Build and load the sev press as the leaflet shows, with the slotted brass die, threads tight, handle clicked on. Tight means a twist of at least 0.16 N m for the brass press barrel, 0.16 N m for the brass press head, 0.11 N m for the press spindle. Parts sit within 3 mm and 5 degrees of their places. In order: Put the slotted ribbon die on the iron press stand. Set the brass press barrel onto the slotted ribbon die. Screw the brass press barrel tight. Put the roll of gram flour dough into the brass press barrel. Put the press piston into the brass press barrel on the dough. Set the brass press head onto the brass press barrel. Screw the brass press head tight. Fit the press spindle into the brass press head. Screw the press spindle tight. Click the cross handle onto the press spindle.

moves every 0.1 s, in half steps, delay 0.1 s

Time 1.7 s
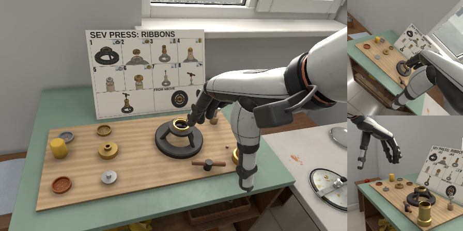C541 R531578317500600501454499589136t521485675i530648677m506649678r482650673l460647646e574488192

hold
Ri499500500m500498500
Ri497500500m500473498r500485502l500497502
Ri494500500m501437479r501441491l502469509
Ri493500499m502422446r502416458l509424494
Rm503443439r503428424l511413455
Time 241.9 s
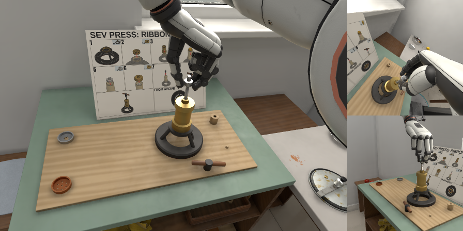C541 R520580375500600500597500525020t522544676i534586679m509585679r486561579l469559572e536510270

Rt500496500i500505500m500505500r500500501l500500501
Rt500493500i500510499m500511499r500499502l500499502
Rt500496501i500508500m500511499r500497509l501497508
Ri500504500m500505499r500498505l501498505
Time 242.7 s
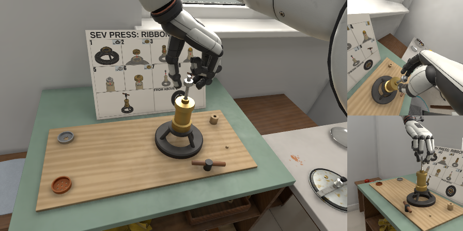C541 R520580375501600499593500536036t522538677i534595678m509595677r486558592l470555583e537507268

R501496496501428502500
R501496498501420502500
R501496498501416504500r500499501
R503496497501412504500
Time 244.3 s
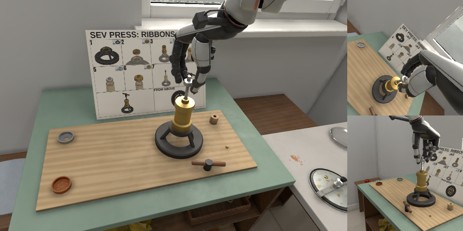C541 R520580375502600500443501582035t522538677i534595678m509595677r486557594l470555584e561485253

R499496498499446504500
R501498498499436502500
R501500498499428502500
R502500499499428504500
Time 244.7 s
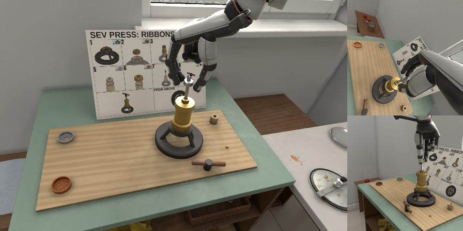C541 R520580375502600501413501550035t522538677i534595678m509595677r486557594l470555584e563491261

R501498498497432503500
R501498498497434503500
R501500498496456501500
hold
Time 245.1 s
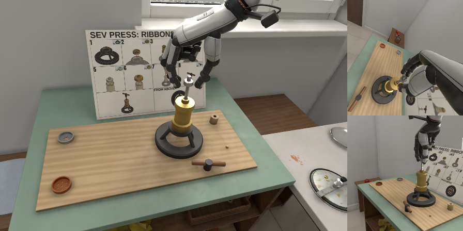C541 R520580375500600502400500503035t522538677i534595678m509595677r486557594l470555584e564505275

hold
hold
Rt500503500i500498500
Rt500506500i500495500m500496501
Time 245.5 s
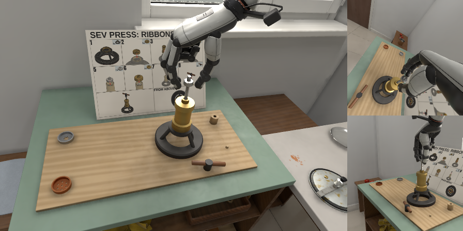C541 R520580375500600500400500500035t522538677i534595678m509595677r486557594l470555584e564509278

Ri500495500
Rt499505500i500494500m500495500
Rt499505500i500494500m500494500
Rt500500499i500494500m500494500
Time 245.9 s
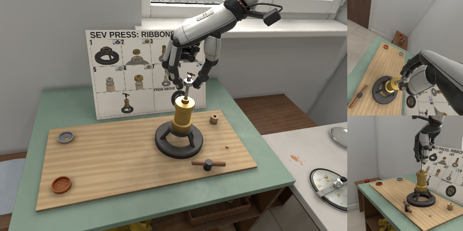C541 R520580375500600500400500500026t522543677i534589678m509591678r486557594l470555584e564510278

Rt500499499i500494500m500495500
Ri500497500m500494500
Ri500500499m500494500
Ri500498499m500499499
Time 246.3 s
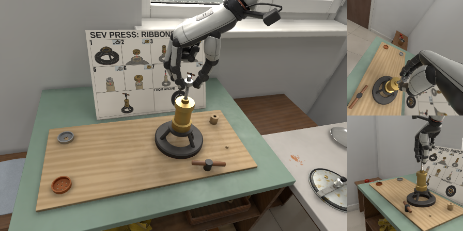C541 R520580375500600500400500500020t521542676i534583679m509584679r486557594l470555584e564510278

Rt501507499i499495499m500498498r500501499l500500499
Rt501513497i499492498m500495497r500500496l501500496
Rt501514496
R501498498500522500500i499492498m499493498r500500496l501501496
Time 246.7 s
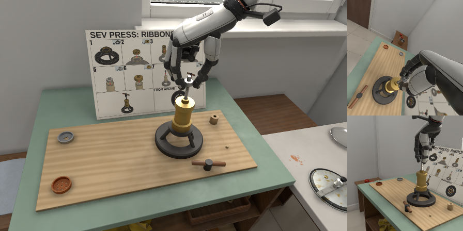C541 R520580375500600500400500500017t522544676i534582678m509584678r486557592l470556582e563510278

R499498498500548500500t501513497r500500496l501501496
R501498498502562499500i498492498m499493497r500500496
R501498498504570499500t502515496i498491497m500493497r500501496l500501497
R501498498504576499500t502518495m500492496r500501496l500501497
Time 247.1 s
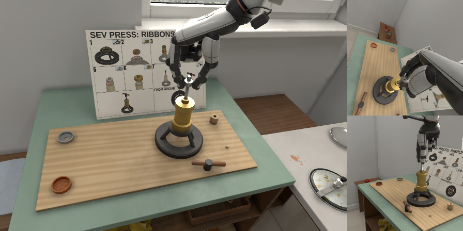C541 R520580375500600499404500529016t521544676i534581678m508583678r486557587l470556578e564499270

R501498498504572499500i498490496r499501496l500501497
R501498498504562499500t503518495r499501496l500501497
R501498498503554497500
R501498498501550498500
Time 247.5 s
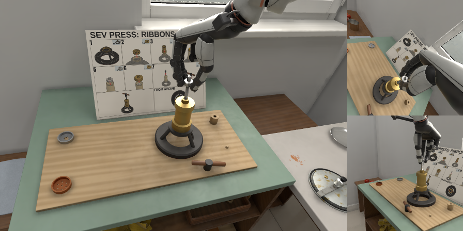C541 R520580375499600499432500573016t520545676i535581678m509583678r486558582l470558574e563487257

R501498498501546498500r500502498l500501499
R501498498501544498500
R501498498501542498500
R501498496501542498500r499502499
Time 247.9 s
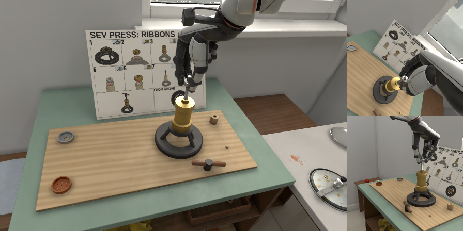C541 R520580375499600499462500593015t521545676i535581678m509583678r486559580l469559573e560484251

R501498496501542496500
R501498498501544496500
R501498498501546498500
R501498498501548498500
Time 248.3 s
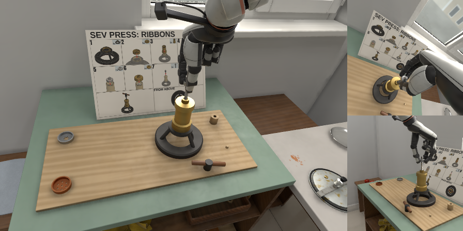C541 R520580375499600500498500600015t521545676i535581678m509583678r485561580l469559572e557483249

R499498498501552496500
R499498498499564496500
R501498498499578496500
R501498498501584496500
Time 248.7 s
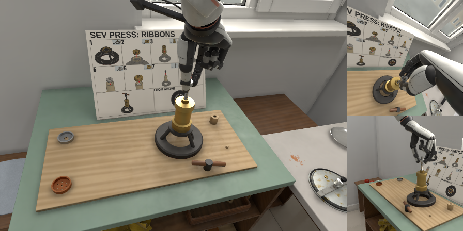C541 R520581375498600500541501591015t521545676i535581678m509583678r485561580l469559572e552485251

R499498498501584496500
R499496498499580496500
R499498498497572497500t504517495i497489496
R499498498498566499500
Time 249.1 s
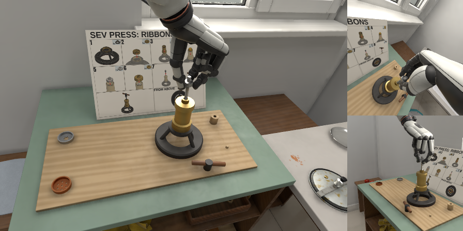C541 R520581375499600501586500551015t521545676i535581678m509583678r485561580l469559572e542496260

R499498496498550499500
hold
hold
R499496496500500500500t504516495m500492497
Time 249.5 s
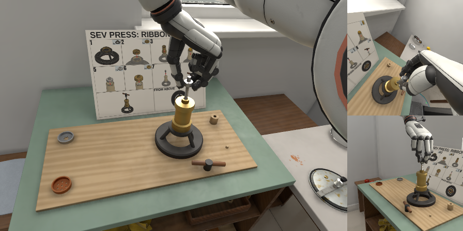C541 R520581375500600500597500525015t521545676i535582678m509583678r485561580l469559572e537509269

Rt502508498i498495498m500496498
Rt499500500i500501500m500501500
Rt500499500
R501498498t500498500i500501500m500501500
R501498498t500497500i500501500m500501500
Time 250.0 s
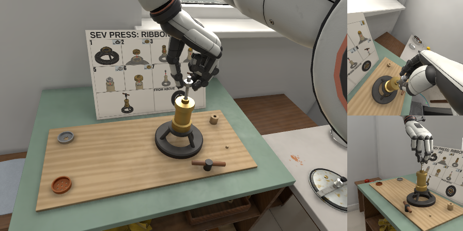C541 R520580375500600500597500525019t521544676i535584679m509585678r485561580l469559572e537509269

Rt500496500i500502500m500503500
Rt500493500i500511499m500510499r500500504l500500503
Rt500495500i500512499m500511499r500499506l500499505
Rt500498500i499509499m500507499r500497510l501498505
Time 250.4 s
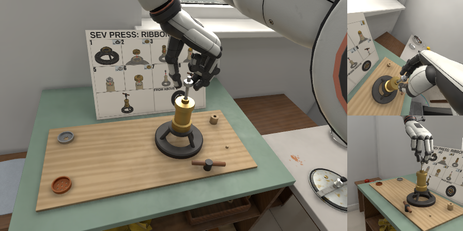C541 R520580375500600500597500525027t521540676i535588678m509589678r485561580l469559573e537509269

Ri499502500m500501500l501497508
R502498499500482500500i499498500r500500505
R502498499500456500500r500500503l501498504
R503496497500440500500r500500503l501500502
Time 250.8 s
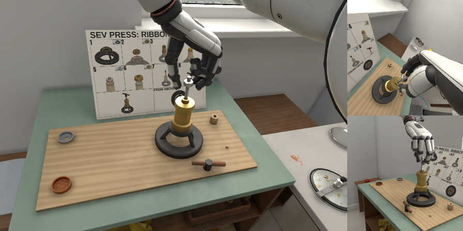C541 R520581375500600500594500535036t521538676i534595678m509595677r485559591l469556582e537507268

R503496497501430502500l501500502
R501496498501420502500r500499502
R501496498501416502500
R501496498501414504500
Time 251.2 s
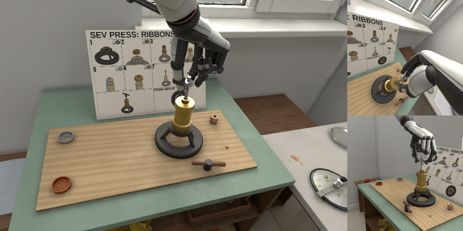C541 R520581375501600499562500579035t521538676i534594678m509595677r486558593l470556585e545492257

R501496498503416503500
R502494499504432505500
R502496499502446506500
R502496499501452504500
